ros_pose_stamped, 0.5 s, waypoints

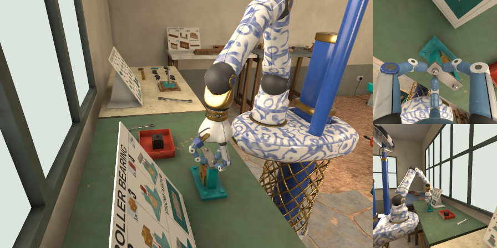R 419 299 104, -1 1 -100, 22 -98 -1, 32, tips 0 -24 133, 21 12 133, -20 12 133. Base. Camera 624 802 508, -21 -86 -46, -97 22 2
pose: {position: {x: 0.4189, y: 0.2993, z: 0.1045}, orientation: {x: -0.994, y: -0.109, z: 0.004, w: 0.005}}
gripper: {position: 0.0316}
thumb: {thumb_x: 0.0000, thumb_y: -0.0241, thumb_z: 0.1327}
index: {index_x: 0.0206, index_y: 0.0117, index_z: 0.1327}
middle: {middle_x: -0.0205, middle_y: 0.0117, middle_z: 0.1328}
base: {forward: 0.0000, left: 0.0000, turn_left: 0.000}

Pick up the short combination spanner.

pose: {position: {x: 0.4196, y: 0.2981, z: 0.1127}, orientation: {x: -0.994, y: -0.109, z: 0.004, w: 0.005}}
gripper: {position: 0.0348}
thumb: {thumb_x: 0.0000, thumb_y: -0.0253, thumb_z: 0.1330}
index: {index_x: 0.0224, index_y: 0.0126, index_z: 0.1329}
middle: {middle_x: -0.0221, middle_y: 0.0123, middle_z: 0.1330}
base: {forward: -0.0002, left: 0.0000, turn_left: 0.000}
